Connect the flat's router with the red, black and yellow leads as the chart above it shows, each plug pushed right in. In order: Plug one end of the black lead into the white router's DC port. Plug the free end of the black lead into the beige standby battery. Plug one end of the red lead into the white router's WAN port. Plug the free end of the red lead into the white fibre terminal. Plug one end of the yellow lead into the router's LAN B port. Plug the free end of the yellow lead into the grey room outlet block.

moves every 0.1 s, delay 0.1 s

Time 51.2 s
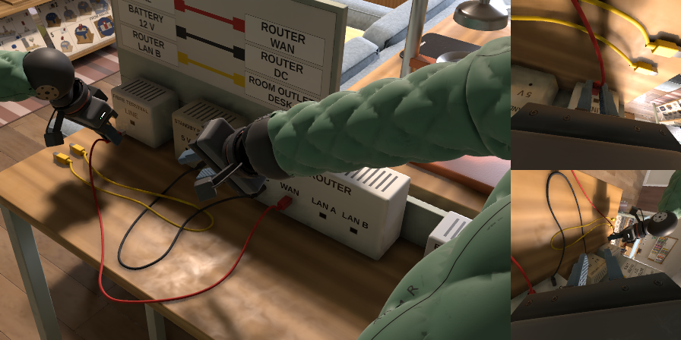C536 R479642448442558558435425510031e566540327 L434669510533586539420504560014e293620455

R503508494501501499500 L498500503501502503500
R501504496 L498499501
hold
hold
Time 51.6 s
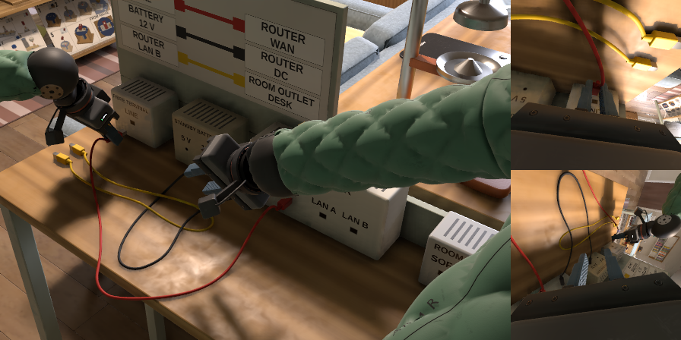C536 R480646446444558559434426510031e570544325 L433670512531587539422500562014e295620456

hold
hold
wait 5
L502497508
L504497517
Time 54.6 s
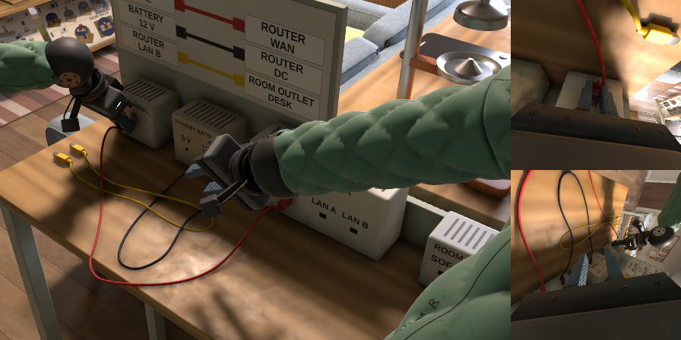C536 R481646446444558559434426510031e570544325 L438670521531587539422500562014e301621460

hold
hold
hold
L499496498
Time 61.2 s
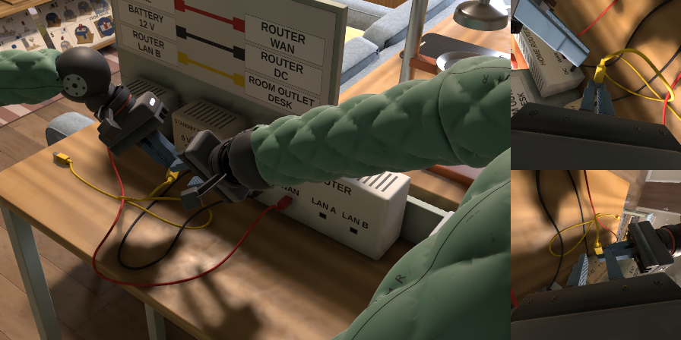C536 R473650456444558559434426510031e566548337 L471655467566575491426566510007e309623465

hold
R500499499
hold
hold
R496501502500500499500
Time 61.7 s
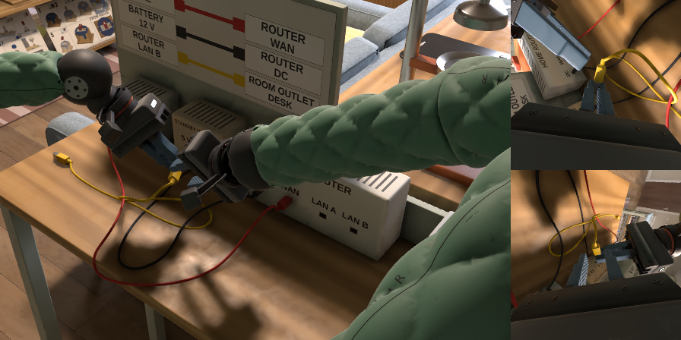C536 R473651456444558559434426510031e566548337 L472655467566574491427567511007e310623465

R492504505500500498500
R489507508499500498500
R490508508
R492507506
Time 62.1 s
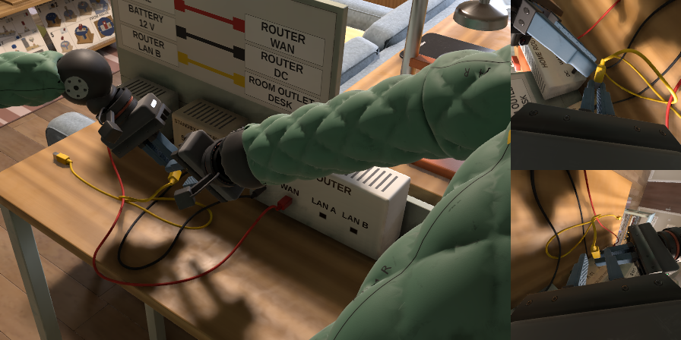C536 R471653458445559559432427510031e562548341 L472655467566574491427567511007e310623465

R496504504
hold
hold
R500498498501501500469
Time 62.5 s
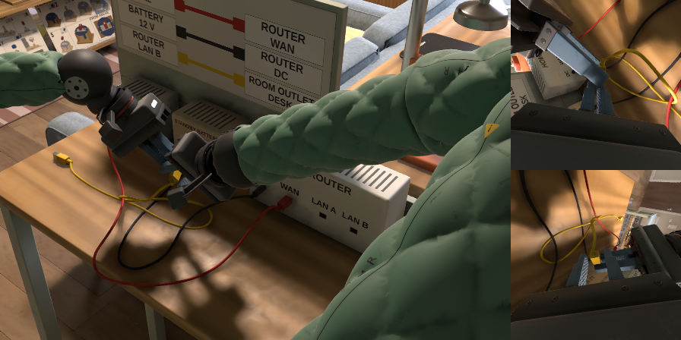C536 R468655461445560558432427511031e561549345 L472655467566574491427567511007e310623466

hold
R500499499500500500500
hold
hold
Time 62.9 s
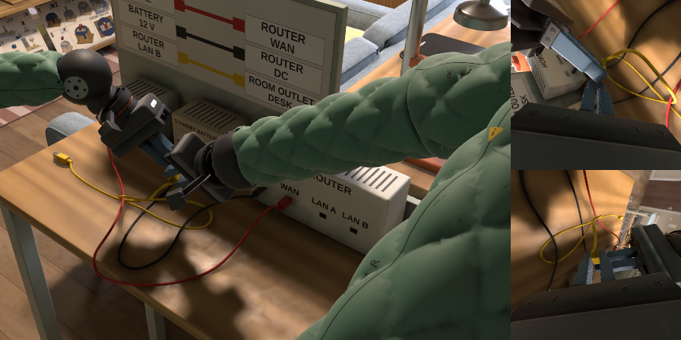C536 R468655461445559559432427511014e561550345 L472655467566574491427567511007e310623465

hold
L500498498500500500517
hold
hold
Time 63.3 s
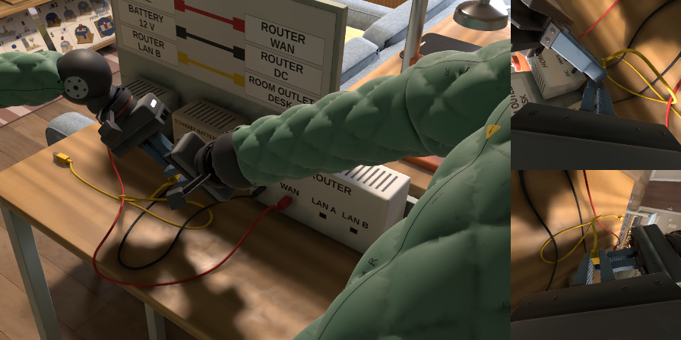C536 R468655461445560559432427511014e561550345 L471655467566574491427567511017e310623465

hold
R507500494499502497500 L493493501500499501500
R521501487497505492500 L480483504499496503500
R534501478495508486500 L462480513497489507500
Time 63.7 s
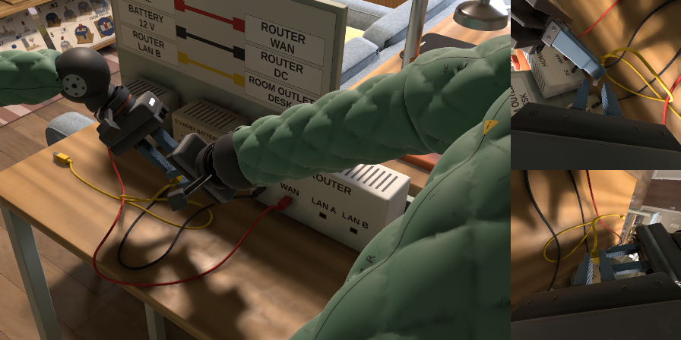C536 R470656460448562559431429513014e560548344 L470654468566575491426566510024e309623465

R545501471492511482500 L448490525494480513500e474490485
R544501473492511483500 L450500529493477514500
R533501482495509487500 L466504522495483511500
R523503488496506492500 L481505514497489508500
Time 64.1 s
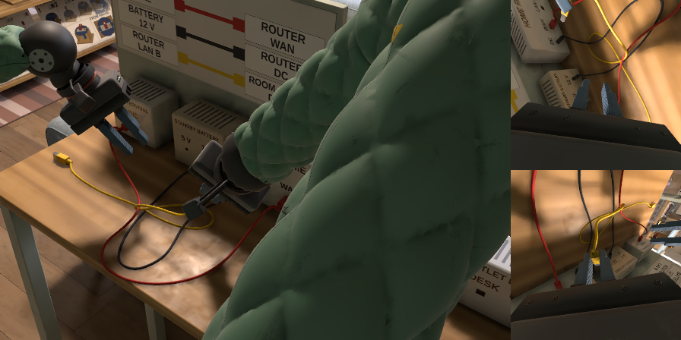C536 R486656449471576558420447529014e542525338 L450651477555584500417554484024e298619458

R519501491497504494500 L486503511498492507500
R516499490498503494500e475489502 L485502510498492506500
R514498490498504494500e482493501 L483501509498491505500
R514498490498504494500e496499500 L483501508498491505500
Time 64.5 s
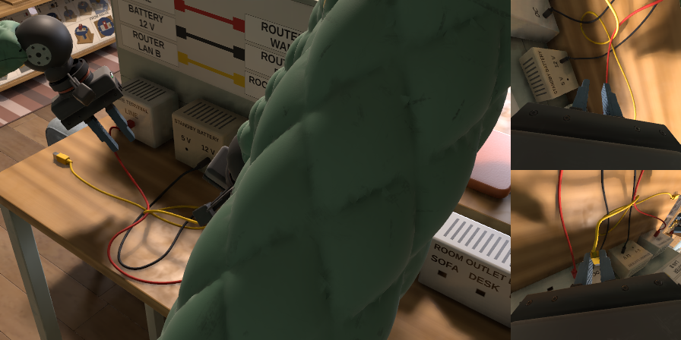C536 R494657446481580557417456535014e531517337 L444653482547588503415546472024e296619457

R520499487497505492500e503500498 L478503513497489507500
R535502478494508487500e503498495 L464507523494481513500
R548505471492511483500e506500493 L448510532492474518500
R553508471492512481500e518509495 L440511535491471519500
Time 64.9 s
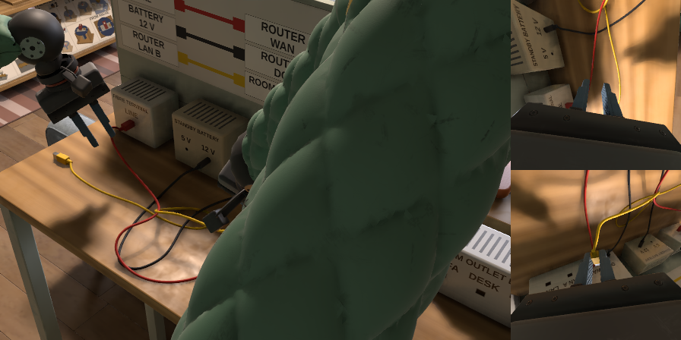C536 R505658440498585553416470545014e534516332 L432656490533594506419531451024e293619455

R553513476492512482500e532522501 L440514534492471519500
R546518488494510485500e538533509 L450518530493475517500
R537521498496507490500e538538514 L462521523495481513500
R526520503497504493500e534538513 L473522515497488509500
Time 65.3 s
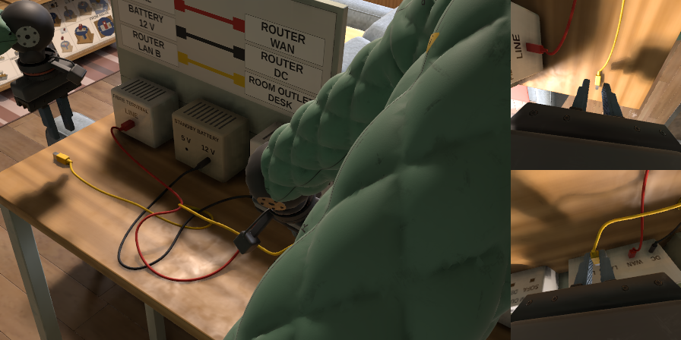C536 R525664432525587542420494559014e546522329 L409663504507600502438506421024e290618453

R516512503499502496500e527531510 L483516507498493505500
R509507501500502497500e520525508 L490511503
R505502500e516519505 L495505501500498501500
Re513517504 L498502499
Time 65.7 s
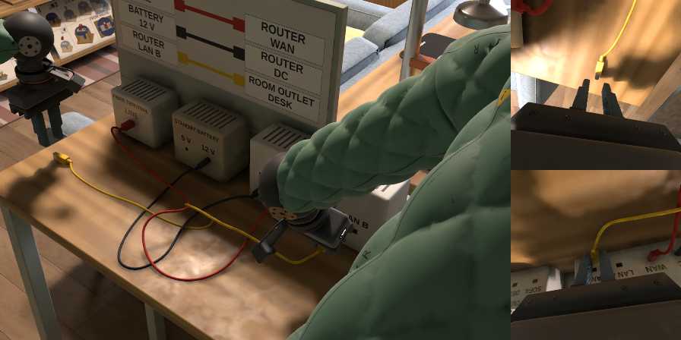C536 R531669434531587539422500562014e558534331 L403670508501600500446500416024e289619452

R501500499e511515503
R501500499e507511504
hold
R500498499 L500498499
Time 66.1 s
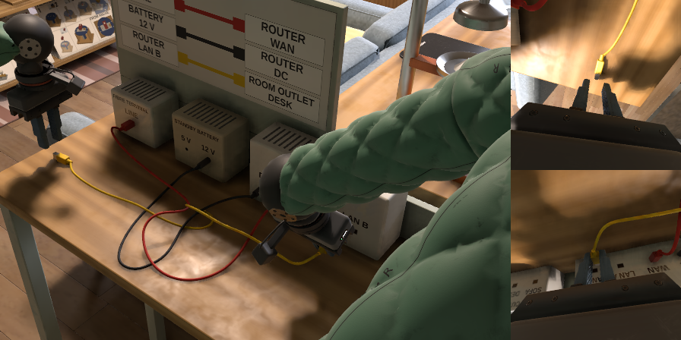C536 R532670434531586539422500562014e562538330 L403670508500600500446500416024e289620452

hold
hold
hold
R511499502e513515501
R520500506e525526496
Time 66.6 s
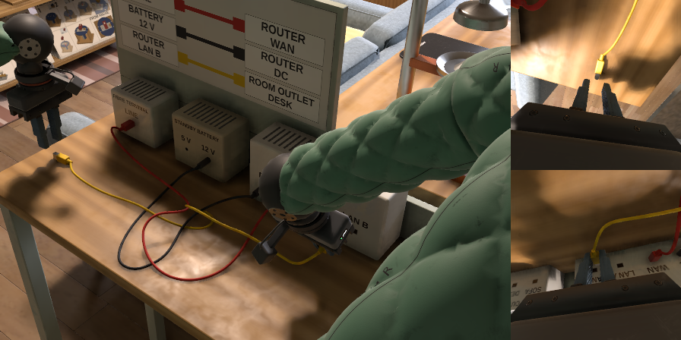C536 R531670434531586539422500562014e562538330 L402670508500600500446500416024e289620452

R521500507e524528496
R515499508500500500500e516522500
R509498508e512519504
R506498507e510517505
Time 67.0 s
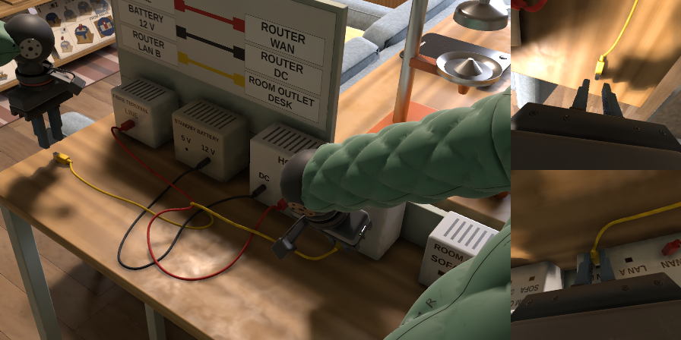C536 R539670437531587539422500562014e571547326 L403670508500600500446500416024e289620452

R504499503e506513505
hold
hold
R501499500
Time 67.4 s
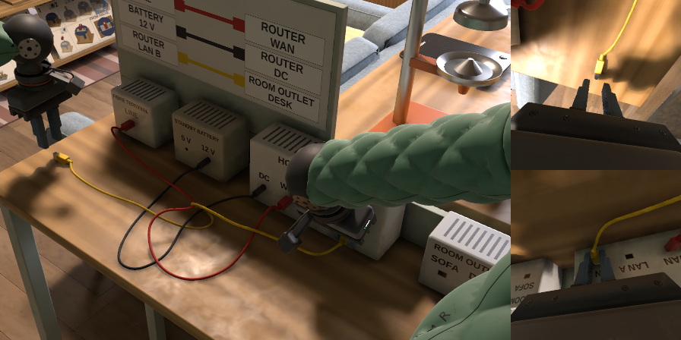C536 R540670439531587539422500562014e574550326 L402670508500600500446500416024e289620451

hold
R503499503e503510506
R505499505e507515505
R507499507e509518505
R508499508e509518505
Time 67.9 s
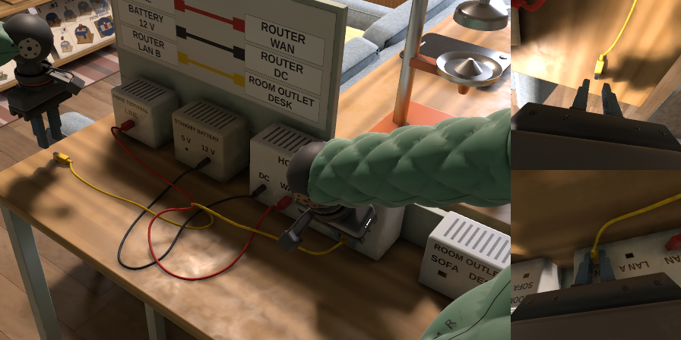C536 R541670440531587538422500562014e575552325 L402670508500600500446500416024e289620452

Re506513505
hold
hold
hold
R504499503e502509505
